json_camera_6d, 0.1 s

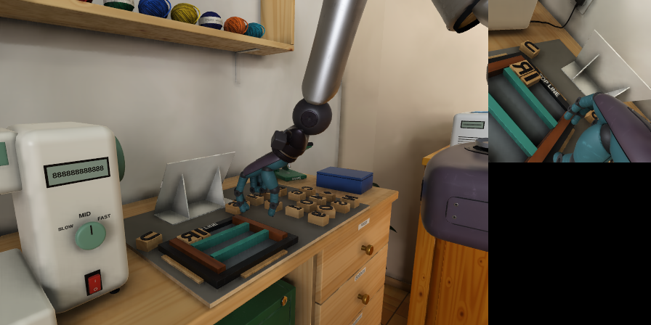R 31 103 672, 1 98 20, -87 -9 48, 51, tips 15 14 125, 24 80 125, 7 80 126, -10 41 66, -21 39 60. Base. Camera 1062, -1 -98 -20
{"arm": {"position": [0.031, 0.103, 0.672], "rotation": [-0.492, 0.182, -0.851, -0.870, -0.088, 0.484], "gripper": 0.051, "thumb": [0.015, 0.014, 0.125], "index": [0.024, 0.080, 0.125], "middle": [0.007, 0.080, 0.126], "ring": [-0.010, 0.041, 0.066], "little": [-0.021, 0.039, 0.060]}, "base": [0.000, 0.000, 0.000]}

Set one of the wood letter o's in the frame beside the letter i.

{"arm": {"position": [0.090, 0.096, 0.698], "rotation": [-0.382, 0.191, -0.904, -0.924, -0.064, 0.377], "gripper": 0.052, "thumb": [0.015, 0.013, 0.125], "index": [0.024, 0.080, 0.125], "middle": [0.007, 0.080, 0.126], "ring": [-0.010, 0.041, 0.066], "little": [-0.021, 0.039, 0.059]}, "base": [0.000, 0.000, 0.000]}
